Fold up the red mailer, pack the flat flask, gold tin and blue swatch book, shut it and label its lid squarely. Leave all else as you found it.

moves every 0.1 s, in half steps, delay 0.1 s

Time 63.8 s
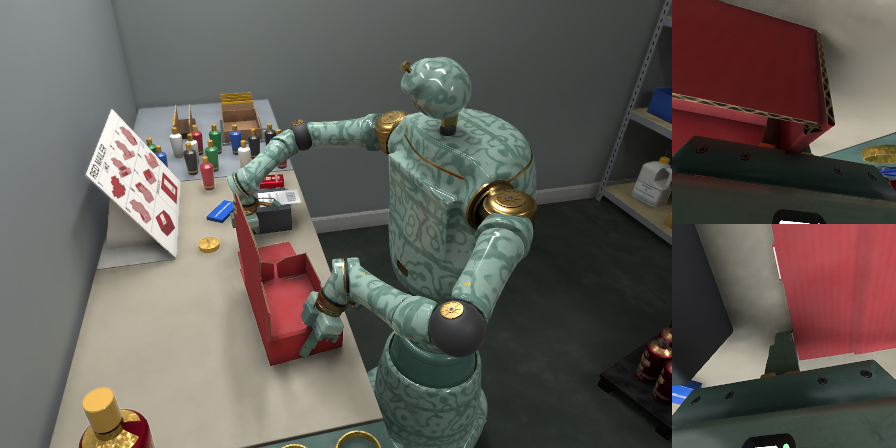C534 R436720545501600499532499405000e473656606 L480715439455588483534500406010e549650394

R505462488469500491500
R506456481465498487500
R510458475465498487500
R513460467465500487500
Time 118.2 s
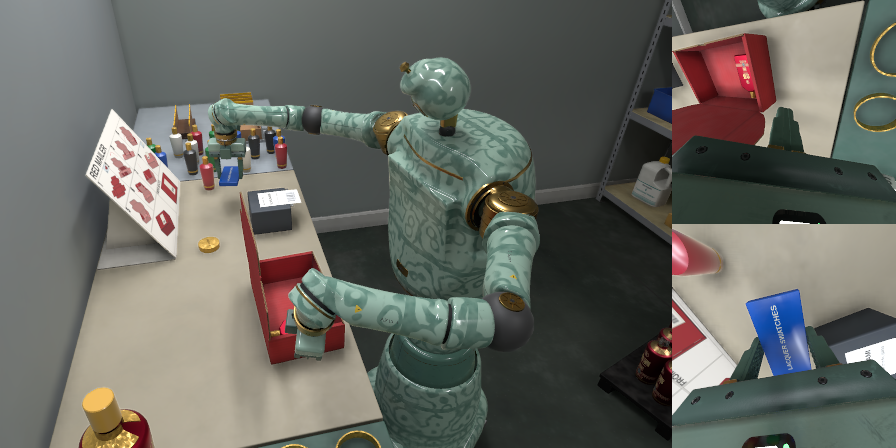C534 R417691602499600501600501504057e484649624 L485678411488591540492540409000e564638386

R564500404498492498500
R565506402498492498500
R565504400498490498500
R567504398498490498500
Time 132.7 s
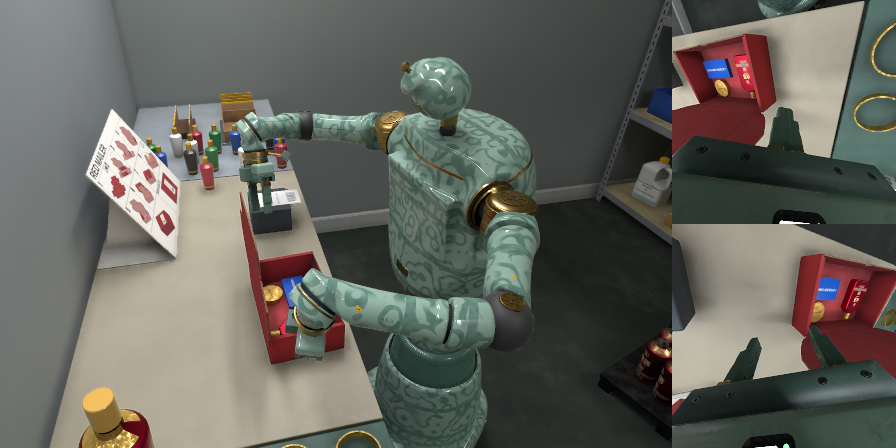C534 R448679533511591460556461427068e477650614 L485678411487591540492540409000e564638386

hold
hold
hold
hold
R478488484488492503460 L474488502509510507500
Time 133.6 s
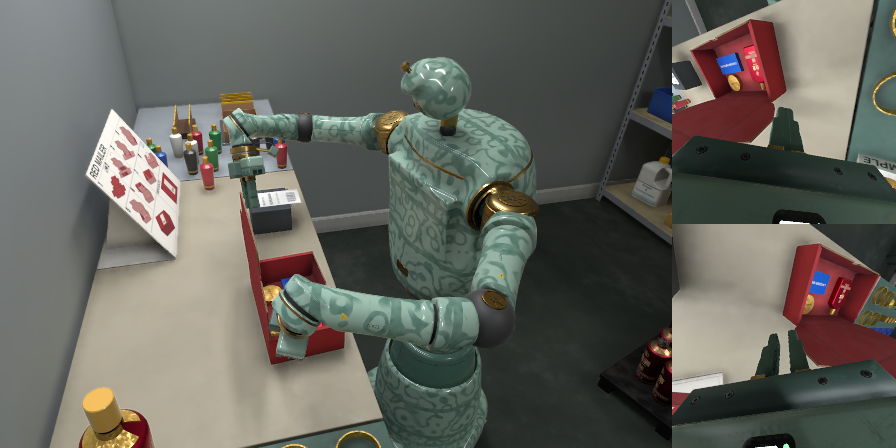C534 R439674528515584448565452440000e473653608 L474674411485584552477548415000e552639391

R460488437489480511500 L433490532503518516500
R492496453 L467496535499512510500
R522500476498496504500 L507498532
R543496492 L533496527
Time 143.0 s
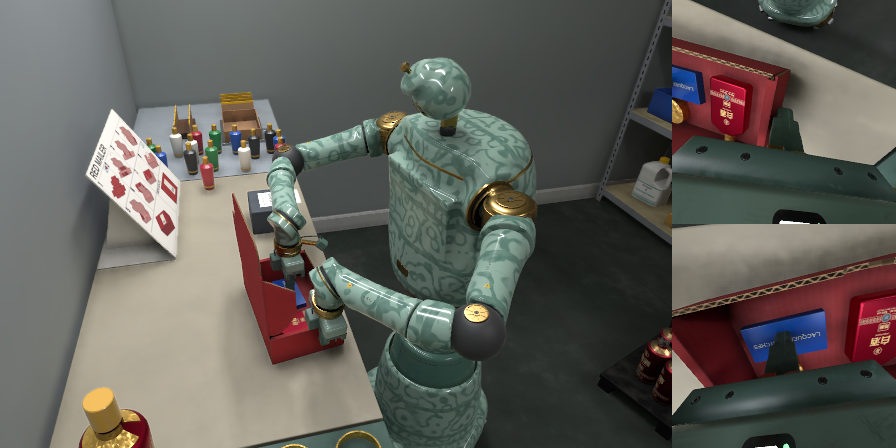C534 R469716491500600500535500407000e466657561 L492709441493598519535521409000e556647390

R504486496e499496492 L502496500
R500448502e494472501 L503474490502500500500
R497412508e488444505 L506452479504500502500
R495396514e487428515 L506442475511498505500
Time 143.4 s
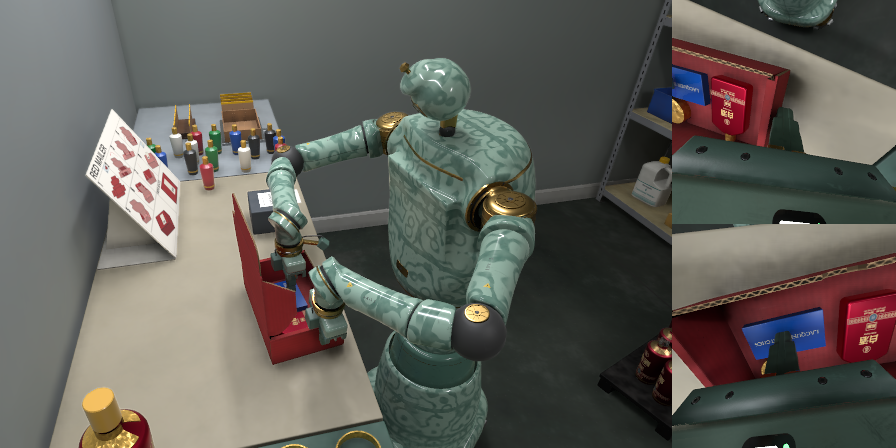C534 R469709490500600500535500406000e465652561 L493706439493598520535521409000e558645388

R492400523498498500500e490436527 L504444478517500507500
R476422544490490497500 L500446480521500506500
R462448568481484494500 L500450482521500508500
R451464583475482494500 L499452484521500508500
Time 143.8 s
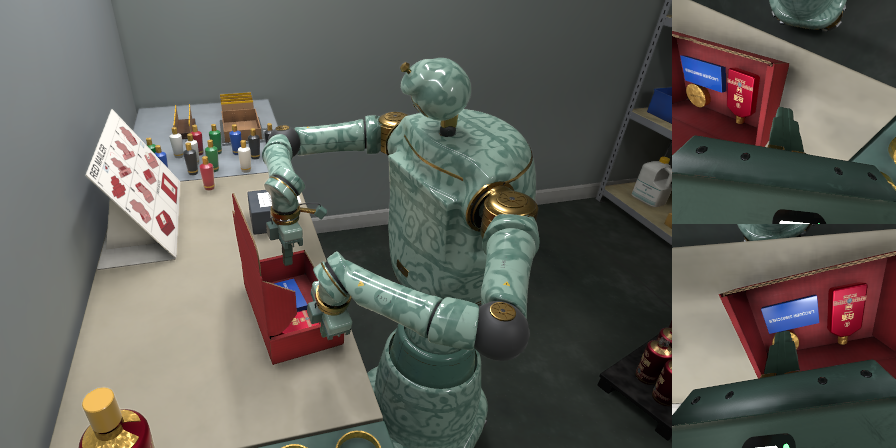C534 R466691496501600495539495408000e463644573 L494694435488594531534534412000e566643385

R449470585473480494500 L497452484521500508500
R453472583475480494500 L488450481521498506500
R451472583475480492500 L478450480521496506500
R448470573473480494500 L462454481518496502500
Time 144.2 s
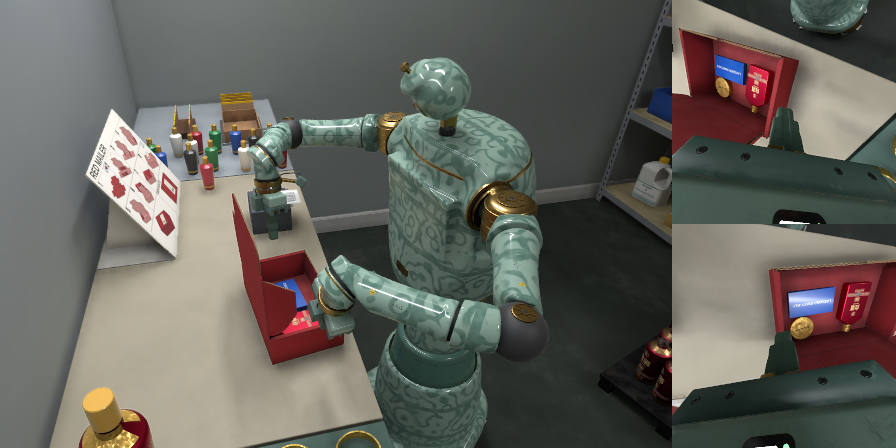C534 R456685513507597477551476417000e468648597 L492684431482588545532548419000e570642384

R443470561471478495500e528520560 L450460482514494501500
R437470538472478499500 L444464485510494499500
R433468518472478499500 L444466485508494499500
R432466502470478501500 L443470489506494499500
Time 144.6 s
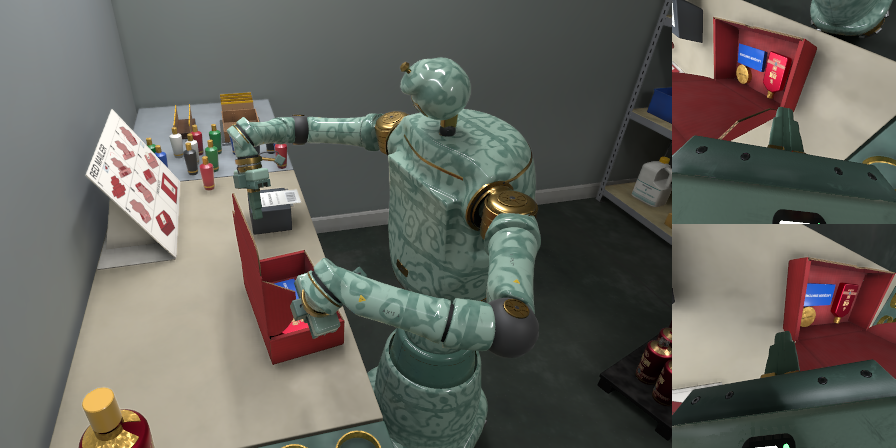C534 R443678524515590459562459433000e471651604 L482676427480583553535556425000e562640387

R433468492472478503500 L442476497506494499500
R436480476479476508500 L441486509
R442488463487476513500 L447496517
R463496467493484513500 L465500515
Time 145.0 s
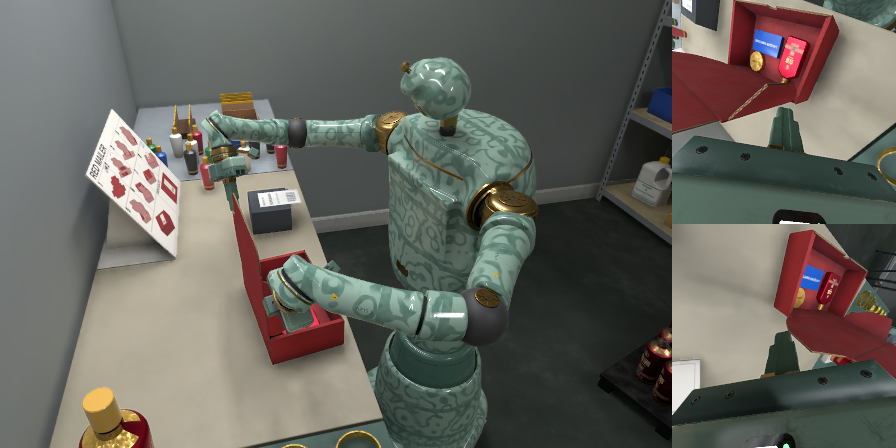C534 R429673522521581446572450453000e467652595 L470672428479581555537559428000e551639392

R482496482497492508500 L485500507
R495498494
R500498498
hold
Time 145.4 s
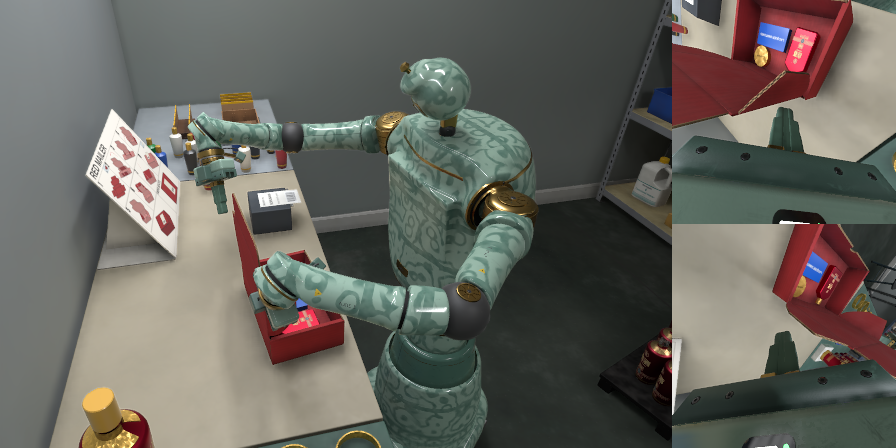C534 R426673518520581445577452458000e466651591 L466672429479581555537558428000e549639393

hold
R507500487 L497498514
R514498479 L494498527
R526498482 L494498525
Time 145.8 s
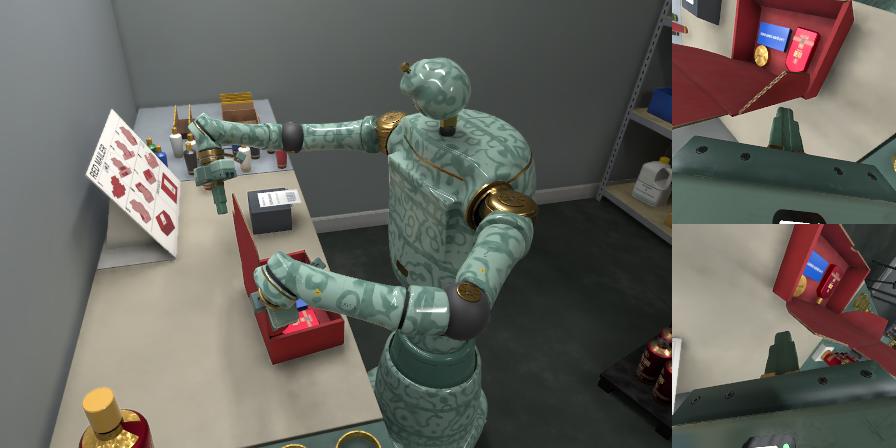C534 R426673517520581445577452458000e466652590 L466672431479581555537559428000e548639393

R535498491 L495500514
R542500496 L499498508
R544498496500502498500 L501498506
R550498497500506496500 L499498506
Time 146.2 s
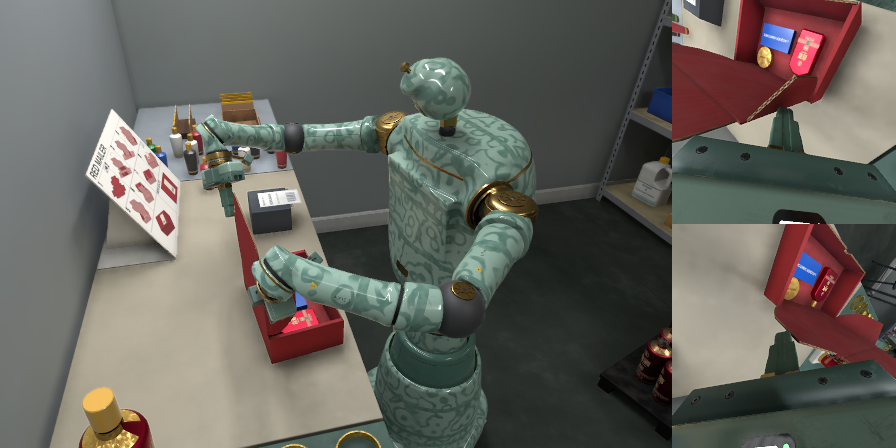C534 R433673515520582445577453457000e468653595 L465672433479581555537558428000e547639394

R556498497501510492500
R557498489505518486500
R554498477506526479500 L501498508
R551498463506530477500
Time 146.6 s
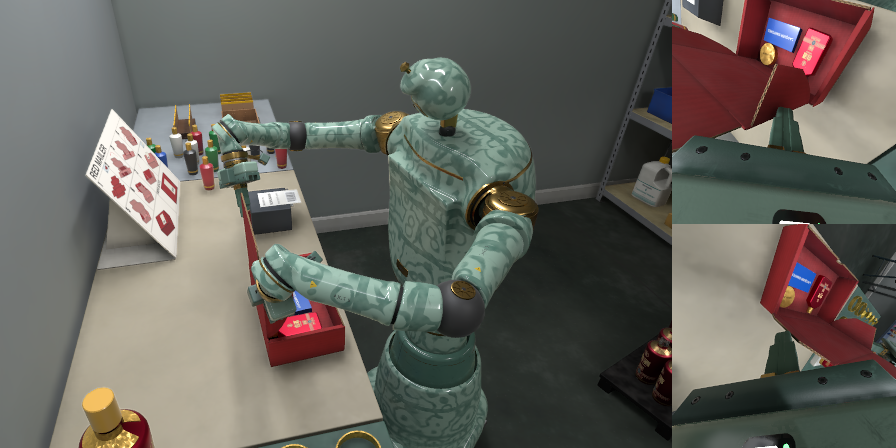C534 R444673514520582446569449449000e469653599 L464672433479581554538558428000e547638394

R543498460506530479500
R536498455506530479500 L500498504
R522498460504530480500
R494498501503522484500 L504498496e504494498
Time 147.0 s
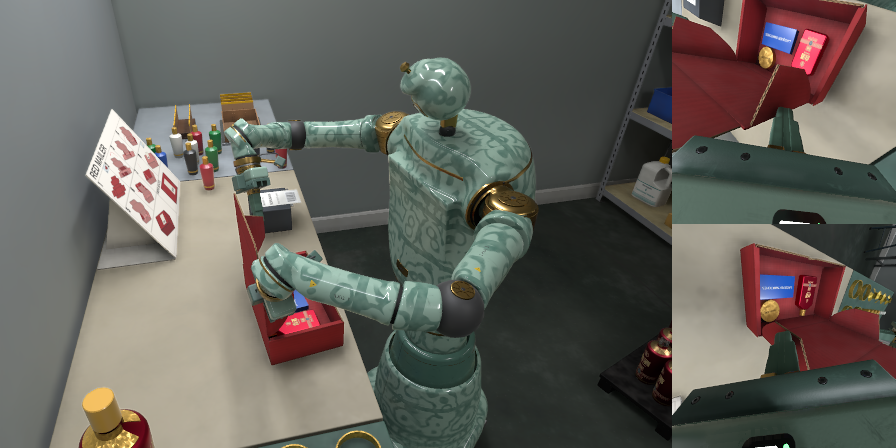C534 R452673505520582446548444433000e468651596 L464672434479581555537558428000e547639394

R464498547503514490500 L507496485e508492495
R447496561503512492500 L508492481
R444494545503516490500 L508490481
R445490511505520488500 L508488481
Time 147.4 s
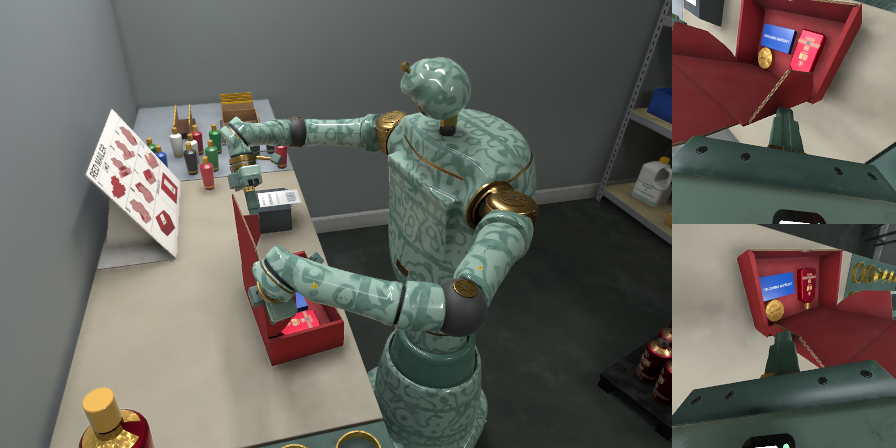C534 R444672513520581445535442427000e469649600 L465671432479581555537558428000e548637393

R451486486507520487500 L508486481
R468488481505514489500
R485494489502508496500
R496498498500504500500
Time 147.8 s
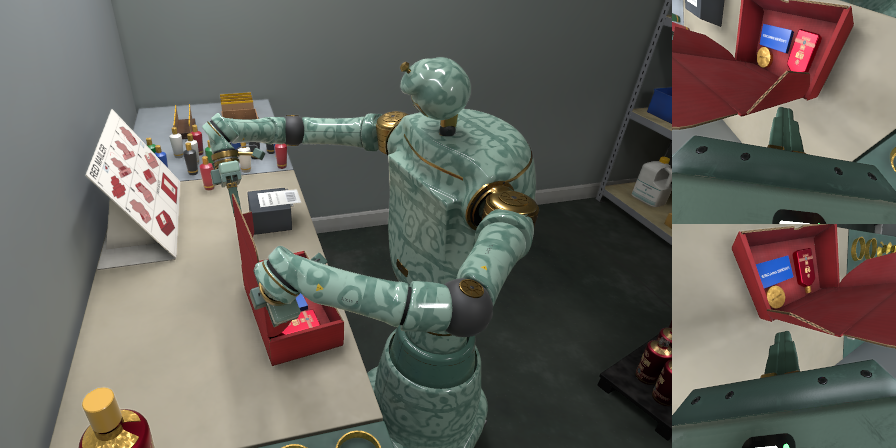C534 R436670511521581446521442421000e467647594 L467669428479581555537559428000e549636393

R500498500 L502498502
hold
hold
R504498478 L495500509
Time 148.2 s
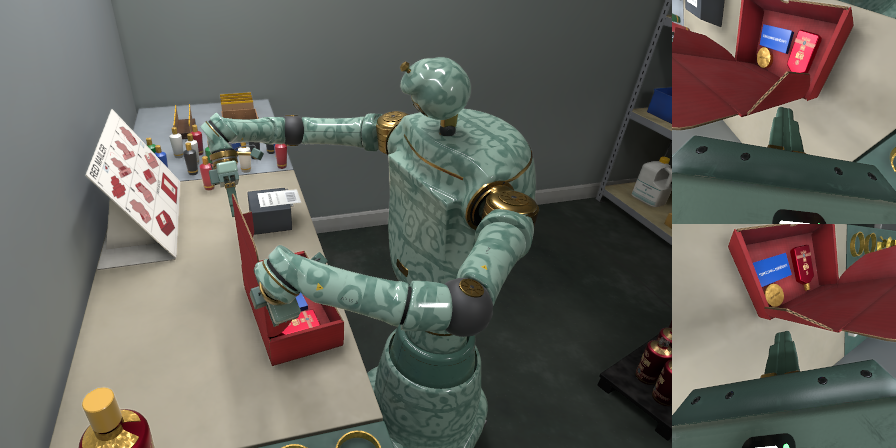C534 R435670511520581445520442421000e467647594 L467669428479581555537559428000e549636393

R506498455 L487500515
R509500449 L488500519500502500500
R510500459 L492498519
R511498469 L494498519
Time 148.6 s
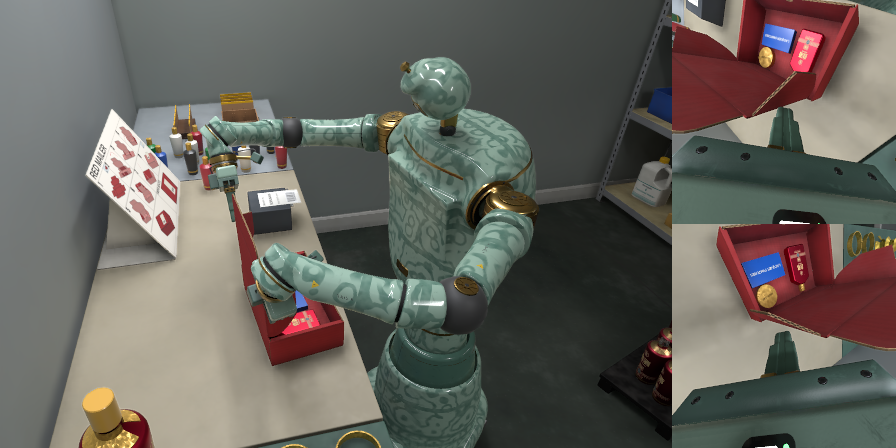C534 R436670503521581446520442421000e465647588 L464669431479581555537558428000e547636394

R516498476e496508482 L500498520
R533504493 L522504524
R555510509 L549510528
R570518518 L565518530
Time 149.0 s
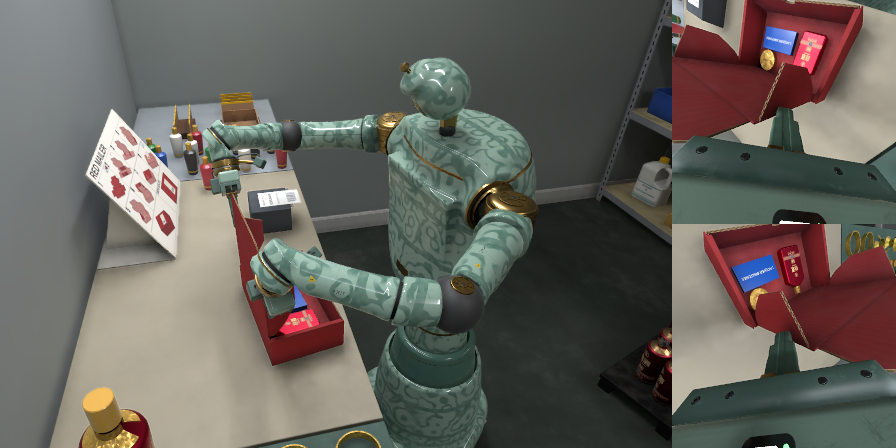C534 R440670500520582446520442421000e466648589 L467669434479581554537558427000e550637392

R572526516 L565526530
R568534514 L561534531
R563540512 L557542529
R559546513 L553550527
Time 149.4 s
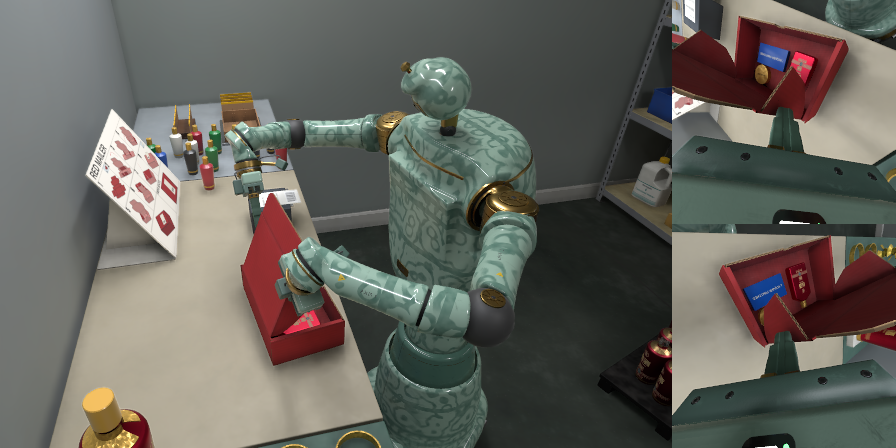C534 R453675505519582446520443421000e469652599 L479674439478581554537558427000e561640387

R553552509 L549554526
R547558508498500496500 L542560524
R543560506 L536564523
R537562505 L530568519
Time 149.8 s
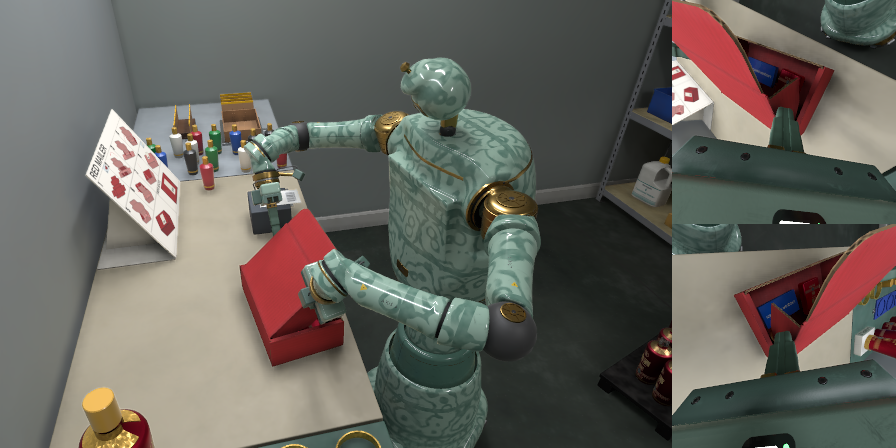C534 R463686508519582446520443420000e473658606 L489685443479581554537558427000e568645385

R526556502498498498500 L523562514502502500500
R509522507498494500500 L514528499500506502500
R491482517496492502500 L505486484500508504500
R480458524497490506500 L499460472499510506500
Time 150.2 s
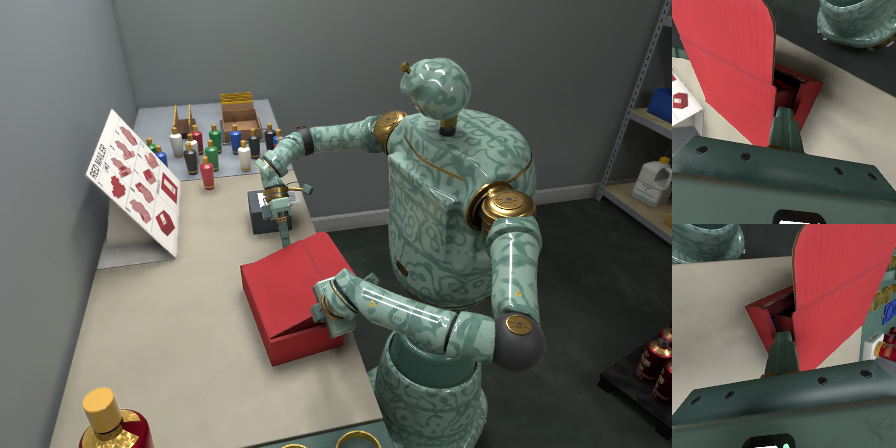C534 R466694510520582446522442421000e475660608 L492693443479581555535559427000e571647385

R480460524497490506500 L499458470499510506500
R487474515 L500474480498506504500
R497490506 Le504486498
L500498500
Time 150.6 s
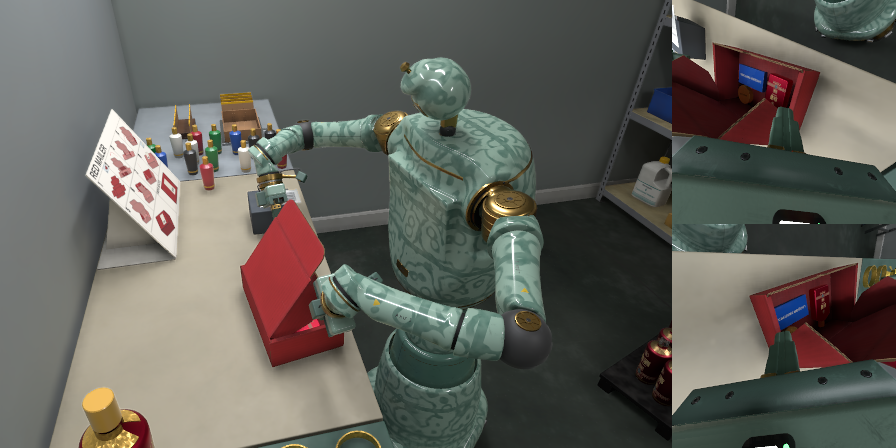C534 R462687514520581445528441424000e475657610 L492686438479581555529559425000e572645384

hold
hold
R476520484511498505500 L495456494492500499500
R455542470519498508500 L487412491486500495500
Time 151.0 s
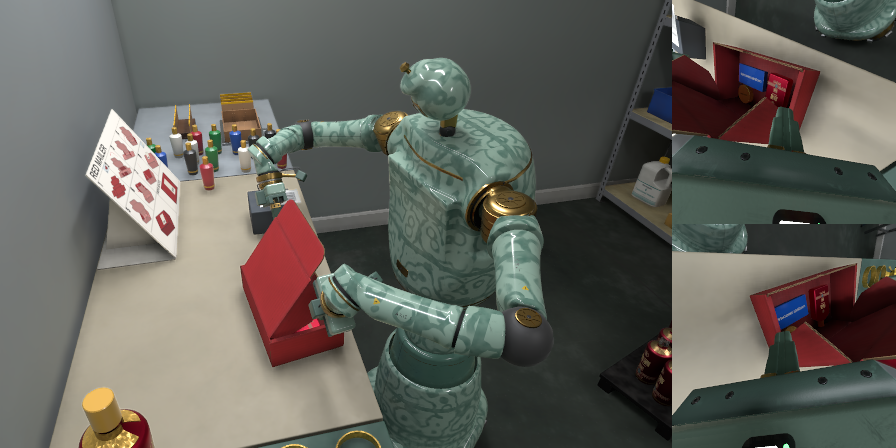C534 R462687514520581445528442424000e474657608 L492686438479581555529559424000e571643384

R452558462519498508500 L483388489483498493500
R467560467515498507500 L483392493483498491500
R484548479 L485394509479500492500
R495530492 L483408530477500492500
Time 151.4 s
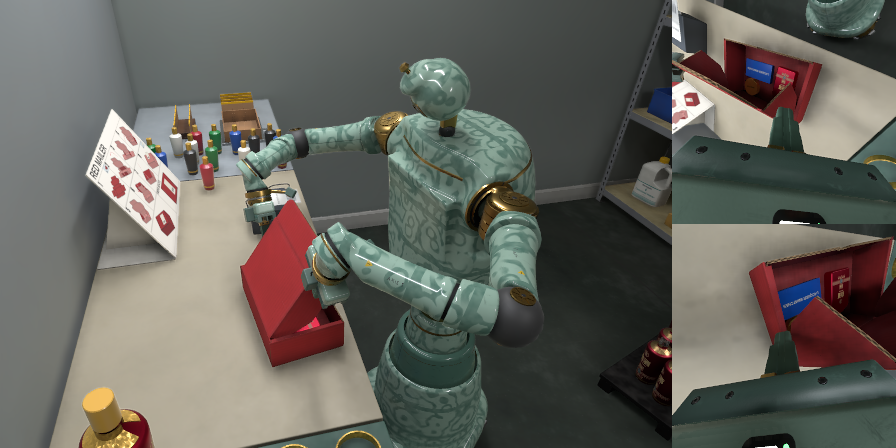C534 R454699507517588456532453418000e470661597 L489663436483588544532548418000e562629387

R500520500 L481432560475500490500
R500518500 L480458586473500490500
R500520500502500500500 L473480601477500492500
L467494603483500493500
